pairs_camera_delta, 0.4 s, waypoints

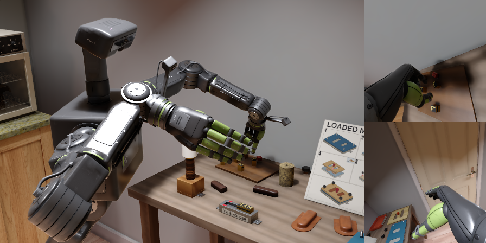R 106 36 1004, 84 40 36, 32 16 -93, 96, tips 15 -12 123, 21 106 124, 4 106 125, -13 107 122, -28 104 102. L 279 103 1861, -18 91 38, -28 32 -91, 15, tips 15 -26 124, 15 -68 126, 6 -44 74, -10 -40 66, -22 -39 60. Base. Camera 810, -4 -94 -33

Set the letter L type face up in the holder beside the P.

R: position x=+0 y=+0 z=-1 rotation rx=+0.1 ry=+0.0 rz=+0.0 thumb thumb_x=+0 thumb_y=+0 thumb_z=+0 | L: position x=+6 y=+38 z=+32 rotation rx=+0.4 ry=-0.5 rz=-0.8 grip=-1 thumb thumb_x=+0 thumb_y=+1 thumb_z=+0 index index_x=+0 index_y=+1 index_z=+0 middle middle_x=+0 middle_y=+0 middle_z=+0 ring ring_x=+0 ring_y=+0 ring_z=+0 little little_x=+1 little_y=+0 little_z=-1
